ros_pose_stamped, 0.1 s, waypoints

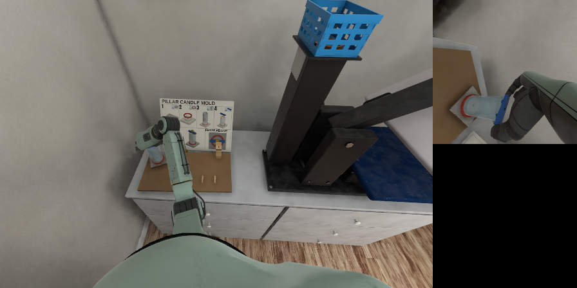R 765 9 152, 57 -10 -81, 12 99 -4, 51, tips 19 7 148, 20 101 147, 8 54 76, -14 51 68. Base. Camera 100 -35 815, 59 -29 -75, -44 -90 0
pose: {position: {x: 0.7649, y: 0.0092, z: 0.1519}, orientation: {x: 0.051, y: 0.951, z: -0.037, w: 0.304}}
gripper: {position: 0.0512}
thumb: {thumb_x: 0.0192, thumb_y: 0.0072, thumb_z: 0.1485}
index: {index_x: 0.0196, index_y: 0.1013, index_z: 0.1468}
middle: {middle_x: 0.0078, middle_y: 0.0539, middle_z: 0.0761}
ring: {ring_x: -0.0136, ring_y: 0.0508, ring_z: 0.0677}
base: {forward: 0.0000, left: 0.0000, turn_left: 0.000}

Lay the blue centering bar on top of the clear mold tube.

pose: {position: {x: 0.7613, y: 0.0094, z: 0.1619}, orientation: {x: 0.051, y: 0.951, z: -0.037, w: 0.304}}
gripper: {position: 0.0549}
thumb: {thumb_x: 0.0190, thumb_y: 0.0043, thumb_z: 0.1485}
index: {index_x: 0.0195, index_y: 0.1052, index_z: 0.1499}
middle: {middle_x: 0.0078, middle_y: 0.0529, middle_z: 0.0774}
ring: {ring_x: -0.0136, ring_y: 0.0500, ring_z: 0.0690}
